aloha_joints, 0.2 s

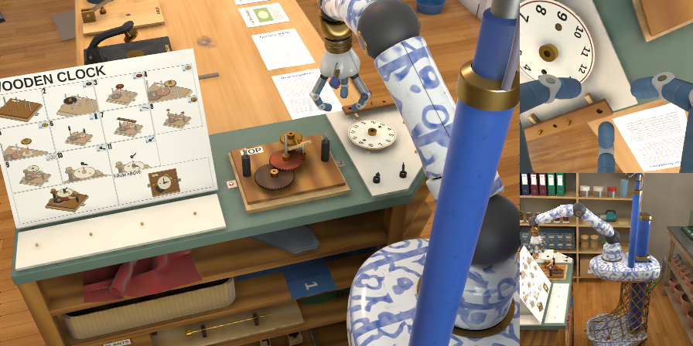R joints -16 44 -25 73 13 69 -39, 608 -6 981, -5 -8 -100, 86 51 -8, 53, tips 0 -35 136, 30 17 136, -30 17 135. Torso joints 549. Base. Camera -460 483 1788, 73 -19 -65, -29 -95 -5
[-0.285, 0.768, -0.442, 1.281, 0.232, 1.198, -0.678, 0.37, 0.000, -0.035, 0.136, 0.030, 0.017, 0.136, -0.030, 0.017, 0.135, 0.549, 0.000, 0.000, 0.000]

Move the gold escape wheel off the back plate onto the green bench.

[-0.349, 0.659, -0.368, 1.401, 0.186, 1.141, -0.841, 0.37, 0.000, -0.035, 0.137, 0.030, 0.017, 0.135, -0.030, 0.017, 0.136, 0.549, 0.000, 0.000, 0.000]
